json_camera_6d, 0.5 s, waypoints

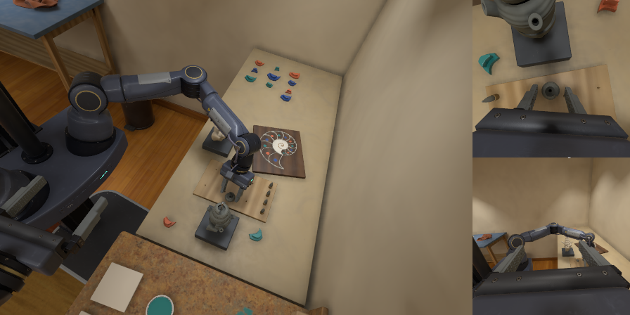R -296 65 447, 26 -71 66, 95 31 -4, 110. L -22 135 938, -26 79 55, -82 -49 31, 54. Base. Camera 875, 14 -59 -79
{"right": {"position": [-0.296, 0.065, 0.447], "rotation": [0.172, -0.638, -0.751, 0.950, 0.308, -0.044], "gripper": 0.110}, "left": {"position": [-0.022, 0.135, 0.938], "rotation": [-0.510, 0.372, -0.776, -0.819, -0.486, 0.306], "gripper": 0.054}, "base": [0.000, 0.000, 0.000]}

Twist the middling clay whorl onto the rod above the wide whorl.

{"right": {"position": [-0.296, 0.065, 0.447], "rotation": [0.170, -0.638, -0.751, 0.951, 0.307, -0.045], "gripper": 0.110}, "left": {"position": [-0.024, 0.146, 0.948], "rotation": [-0.510, 0.368, -0.777, -0.819, -0.483, 0.309], "gripper": 0.054}, "base": [0.000, 0.000, 0.000]}
